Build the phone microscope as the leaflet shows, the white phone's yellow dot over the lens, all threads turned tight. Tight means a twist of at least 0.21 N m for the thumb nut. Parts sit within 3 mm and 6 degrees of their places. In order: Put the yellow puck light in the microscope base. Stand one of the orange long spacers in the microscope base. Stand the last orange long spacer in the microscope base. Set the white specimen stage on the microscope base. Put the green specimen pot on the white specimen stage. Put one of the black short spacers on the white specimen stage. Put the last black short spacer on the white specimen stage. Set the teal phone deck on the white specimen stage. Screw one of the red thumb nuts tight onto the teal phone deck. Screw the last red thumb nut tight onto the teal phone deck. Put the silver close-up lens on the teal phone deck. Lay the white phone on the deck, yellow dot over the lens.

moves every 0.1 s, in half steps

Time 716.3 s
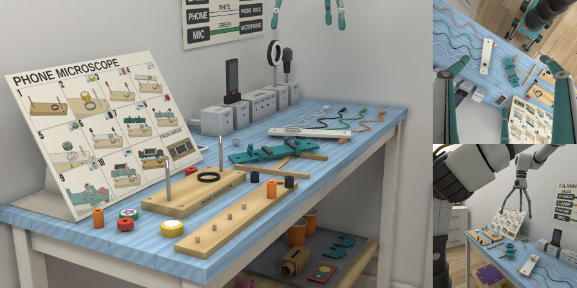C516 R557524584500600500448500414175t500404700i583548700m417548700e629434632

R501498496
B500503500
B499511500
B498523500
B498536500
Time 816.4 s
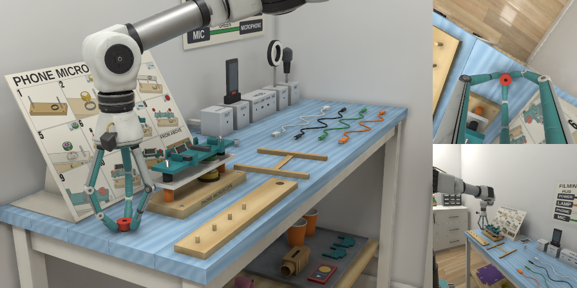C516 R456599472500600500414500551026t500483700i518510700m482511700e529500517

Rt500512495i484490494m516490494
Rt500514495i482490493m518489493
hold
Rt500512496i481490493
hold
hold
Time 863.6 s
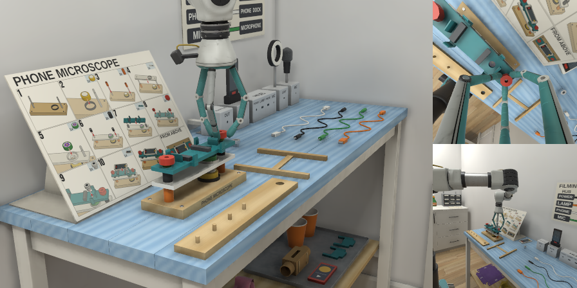C516 R498576532501600503527497596024t500486699i516509700m482511699e573478569

Rt500505499i481495494
Rt500507498i480494493m521493493
Rt500508497i478493492m522493492
hold
Ri479494493
hold
Rt500506499i484496495m517495495
Rt500502500i495498499m506498499
Rt500499500i501500500m499500500
Rt500498500i501501500m499501500
Rt500497500i501501500m499501500
Rt500496500i501501500m499501500
Rt500492501i504502500m497502500
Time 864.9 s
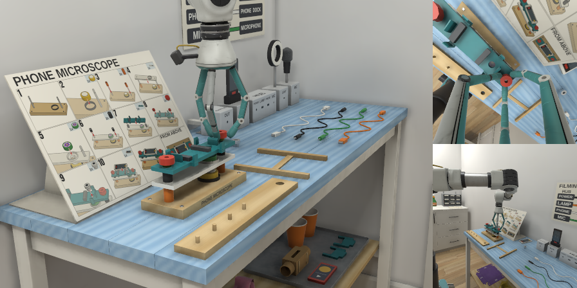C516 R498577532501600503527497596027t500485698i518510699m479512699e573478569

Rt500489502m497502500
Rt500487502m499501500
Rt500486503m501499500
R499500494500496500500t500485503m502499500
R501496492500474500500t500484503
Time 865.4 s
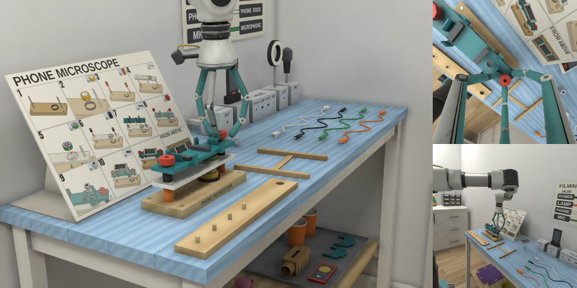C516 R498577533501600503527497596033t500481698i522512699m478513699e573478569

R501492490500446498500t500483503
R502490490500412498500t500483504
R502488490500382498500t500484504e507498503
R503492492500364498500
R501492494500356498500t500497501
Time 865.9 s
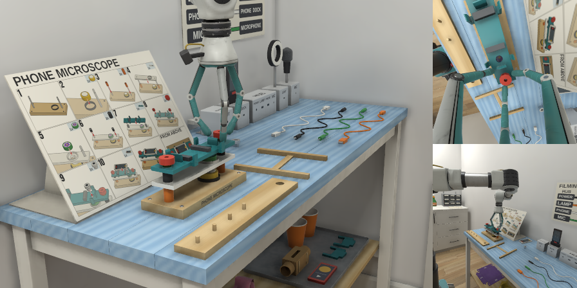C516 R498575532500600503472498596045t500464702i522512699m479512699e574478570

R502494500500354498500t500509498
R502494502500352498500t500511498
R503496504498352498500e511508506
R502500502498354498500
R500504502498370498500
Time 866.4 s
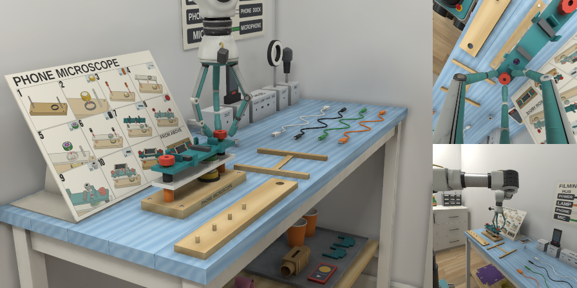C516 R499575533500600501405499531038t500474700i522512699m478513699e575479571

R500508502498392498500t500504500i498499500m502499500
R500506500498428498500t500506500i497498501m504497500
R502504498500460498500t500506500i497498501m504497500
Rt500506500i497498501m504498500
R502500498t500501499i501500500m504498500
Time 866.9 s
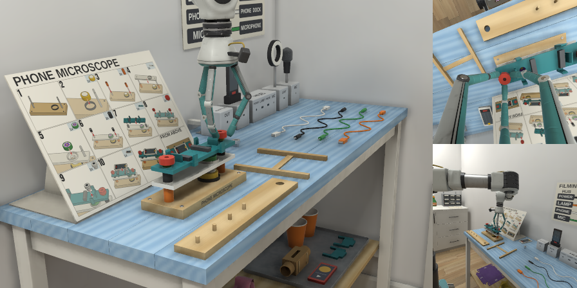C516 R499576533500600500401500483028t500480700i517511699m482510700e576481571

Rt500502499i499498499m502499499
Rt500513496i486491495m514492495
Rt500523492i473483489m526485489
Rt500530488i464478482m535480483
hold
Rm535481483
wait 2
R498498498500526500500
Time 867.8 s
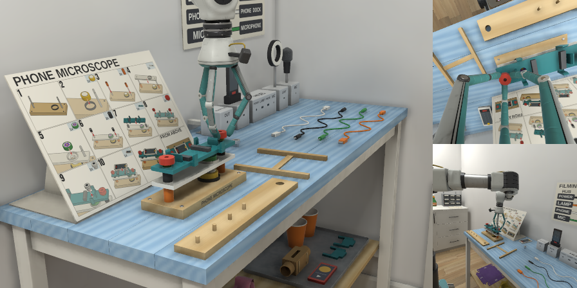C516 R499576533500600500402500482023t500483698i515510699m484509699e576481571

R498498498500556500500
R500498498500596502500e498494498
R499498496500624502500t500527489i463481482
R499498496500644502500
R498498498500652500500
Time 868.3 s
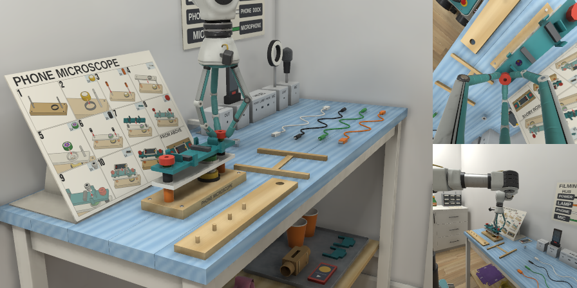C516 R499576533500600500408500539023t500483698i515509699m484509699e576480571

R498498498500656500500e500496500
R498498498500656500500
R500498498500658500500
R500498498500658500500e502490500
R500498498500658500500
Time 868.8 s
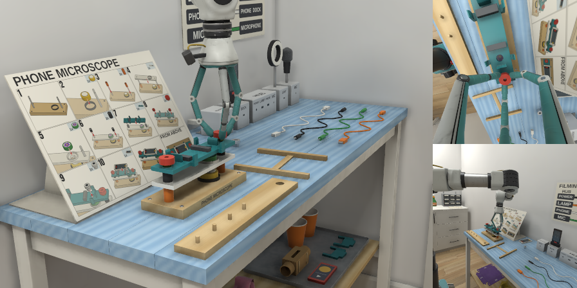C516 R499576533500600500486500599023t500483698i515510699m484509699e575479571

R500498498500656500500
R500498498500656502500
R500498498500656502500e500496500
R502498498500658500500t500526490m536481482
R502498498500658500500
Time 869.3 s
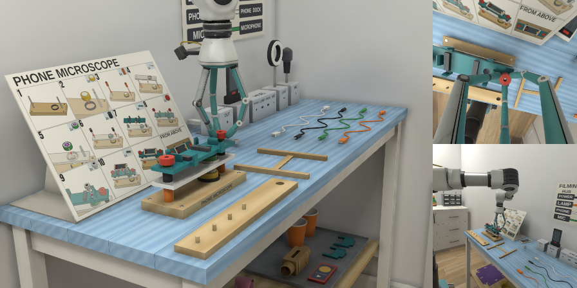C516 R498576533500600500571500570023t500483698i515510699m484509699e575477570

R502498498500658500500e502490500
R502498498500656500500
R502498498500656500500
R502498498500656500500e495490497
R502498498500656500500
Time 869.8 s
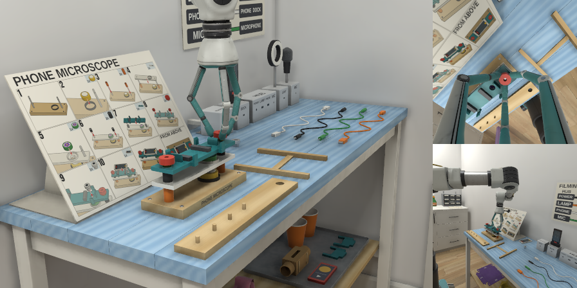C516 R499576533500600500593500464023t500483698i515510699m484509699e574475570

R501498496500656500500
R501498496500656500500
R501498496500658500500e497486496
R499498496500658500500i463481482m536482482
R499498496500658500500
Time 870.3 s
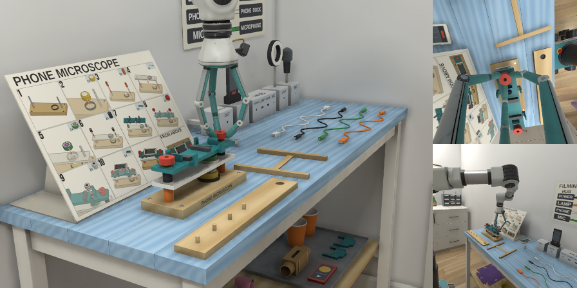C516 R499576533500600500516500401023t500483698i516510699m485509699e574472569

R499498496500656500500
R499498496500652500500
R499498496500636500500
R499498496502614500500i462482482
R499498496502576500500
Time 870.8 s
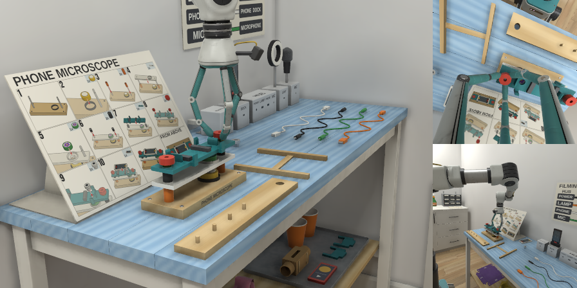C516 R499577533500600500429500430023t500483698i516510699m485509699e573471569

hold
R499498496500518502500
hold
hold
hold
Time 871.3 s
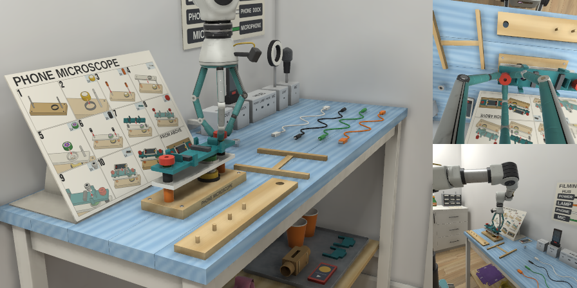C516 R499577533500600500417500445023t500483698i515510699m485509699e573470568

hold
Rt500513496i480491493m519490493
Rt500501500i500500501m500500501
Rt500499500i501500500m499501500
Rt500499500i501501500m499501500
Rt500499499i501501499m499501499
Rt500499500i502502500m498501500
Rt500498500i502502500m498502500
Rt500498500i502501500
Rm499501500
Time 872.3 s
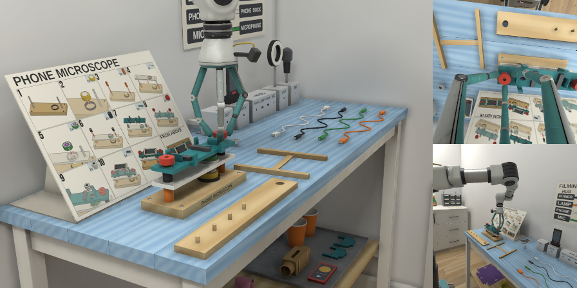C516 R498577533500600500417500444033t500478699i520512699m480512699e573470568

Rt500499500i501500500
R500494498500486500500t500499500i501500500m499500500
R500490498500460500500t500498500i501500500
R500488498500426500500t500498501
R502488498502392500500m499501501e503504504
R502490498502368500500i501500500m499501500e501502504
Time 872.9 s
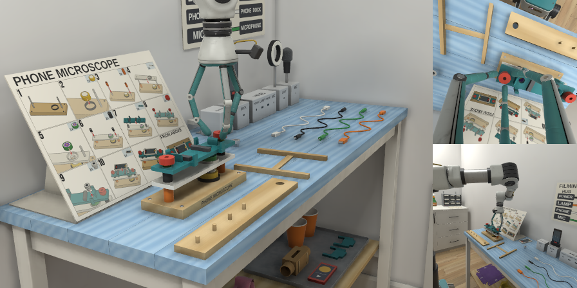C516 R498575533500600500438500422036t500475699i521512699m479512699e574471569

R502492498502354500500
R502494498502348500500
R502496498500346500500
R502498498500344500500
R500498498500344500500e503514504
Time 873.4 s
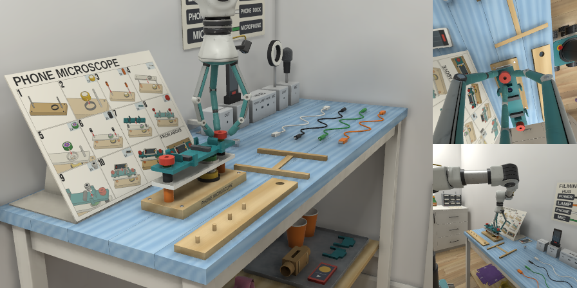C516 R499575533500600500531500405037t500475700i521512699m479513699e575473570

R500498498502344500500
R499498496502344500500
R501498496502344500500
R502498498500344500500
R502498498500346500500
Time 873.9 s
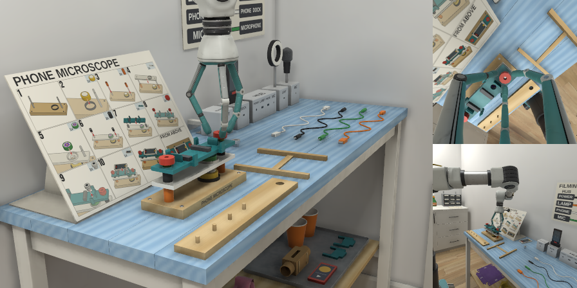C516 R499575533500600500595500468037t500475700i521512699m479513699e575475570

R502498498500346500500e505508503
R499498496500344500500
R499496496500344500500
R499496496500344500500
R502498498500344500500
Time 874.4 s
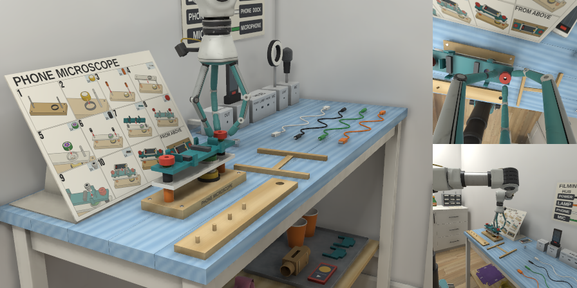C516 R498575533500600500569500573037t500475700i521512699m479513699e575477570

R502498498500344500500e505510503
R502498498500344500500
R500498498500346502500
R500498498500346500500
R502498498502346500500e502506502
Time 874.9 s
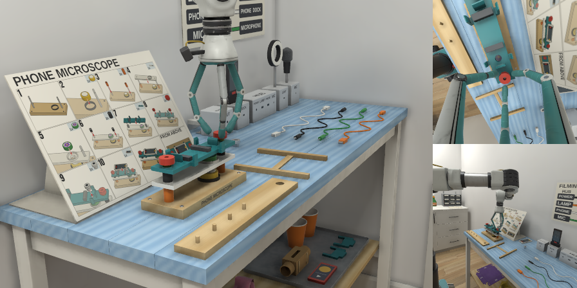C516 R499575533500600500473500596037t500475700i521512699m479513699e576479571

R502498498502344500500
R501498496500344500500
R500500498500344500500
R500504498500354500500e502508502
R500508498500374500500
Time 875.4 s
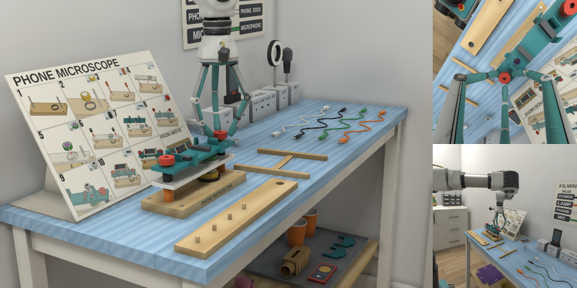C516 R498575533500600500404500527037t500475700i521512699m479513699e576480571

R502508498502406500500t500505500i497498500m504498500
R502506498502442500500
Rt500505500i498498501m504498500
Rt500501500i502501501m504497500
hold
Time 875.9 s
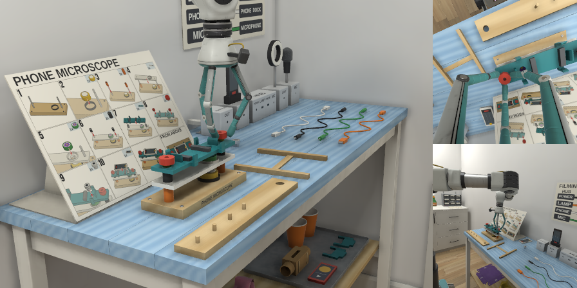C516 R499576533500600500401500485027t500479700i516511699m483510699e576480571

Rm504497500
Rt500511497i489493497m511493496
Rt500522492i476485490m524486489
Rt500530487i465479483m534480482
Rt500529488i467480484
Rt500528489
Rt500520494i476484490m524484489
Rt500519494i477485491m522484490
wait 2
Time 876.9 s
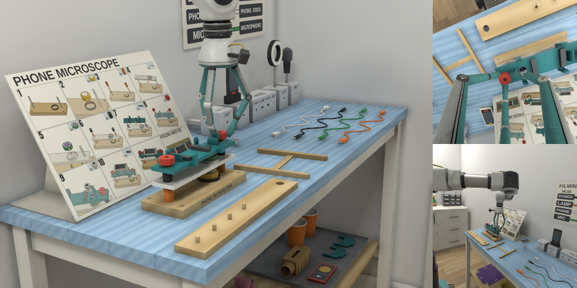C516 R499576533500600501401500485023t500482699i515510698m485510699e576481571

R500498498500526500500
R500498498500556500500
R500498498500596500500
R501498496500624500500
R501500496500642500500e500496500
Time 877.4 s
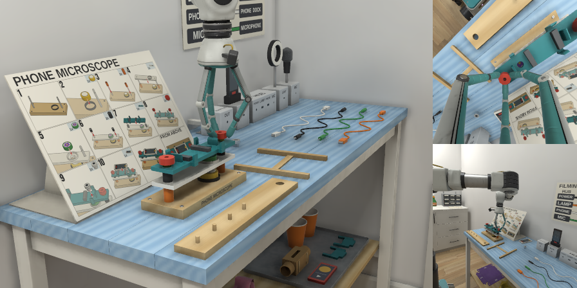C516 R499576533500600500403500525023t500481699i515509698m486510699e576481571

R501500496500650500500i476487490
R499498496500654500500
R499498496500654500500t500521493i475486489m524483488
R500498498500654502500e504494501
R500498498500656502500
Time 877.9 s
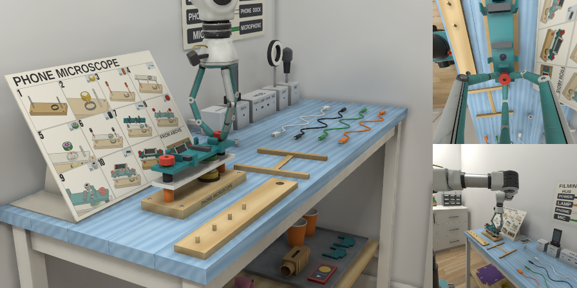C516 R499576533500600500469500595023t500482699i514510698m485510699e575480571

R500498498500656502500
R499500496500656500500t500522492i474484488m527482487e498494498
R499500496500656500500
R499498496500656500500t500525491i471482486m530480485
R500498498500656502500t500527490i468480484m534478482
